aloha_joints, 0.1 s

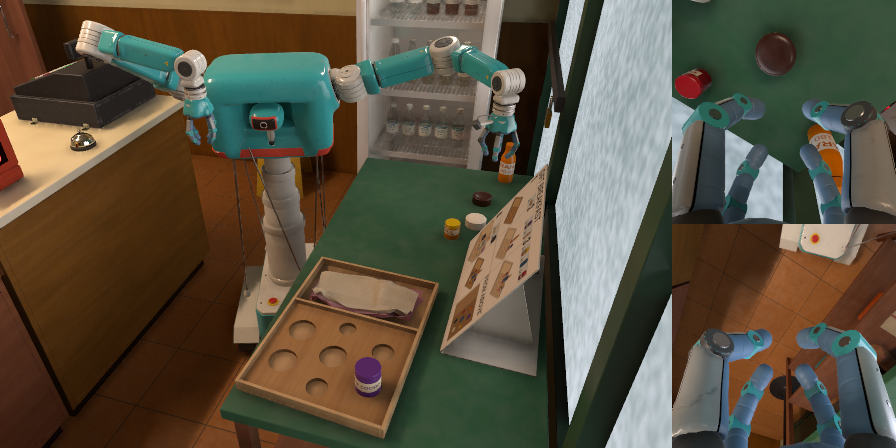R joints 129 66 -95 125 125 -78 20, 329 -165 221, 0 -1 -100, 54 84 -1, 32, tips 0 -22 123, 23 0 123, 0 23 123, -23 0 123. L joints 74 109 -79 73 -71 88 -131, 345 697 154, 0 0 -100, -38 -93 0, 46, tips 0 29 124, 30 0 123, 0 -30 123, -30 0 123. Torso joints 349. Base. Camera 1738 235 841, -83 -1 -55, 0 100 -3
[1.294, 1.894, -1.372, 1.269, -1.237, 1.535, -2.290, 0.36, 0.000, 0.029, 0.124, 0.030, 0.000, 0.123, 0.000, -0.030, 0.123, -0.030, 0.000, 0.123, 2.249, 1.148, -1.662, 2.187, 2.177, -1.356, 0.357, 0.26, 0.000, -0.022, 0.123, 0.023, 0.000, 0.123, 0.000, 0.023, 0.123, -0.023, 0.000, 0.123, 0.349, 0.000, 0.000, 0.000]

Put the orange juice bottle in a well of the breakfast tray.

[1.270, 1.944, -1.382, 1.260, -1.214, 1.528, -2.355, 0.36, 0.000, 0.029, 0.124, 0.029, 0.000, 0.123, 0.000, -0.030, 0.123, -0.029, 0.000, 0.124, 2.250, 1.148, -1.661, 2.189, 2.177, -1.356, 0.358, 0.26, 0.000, -0.022, 0.123, 0.023, 0.000, 0.124, 0.000, 0.023, 0.123, -0.023, 0.000, 0.123, 0.349, 0.001, 0.000, 0.000]
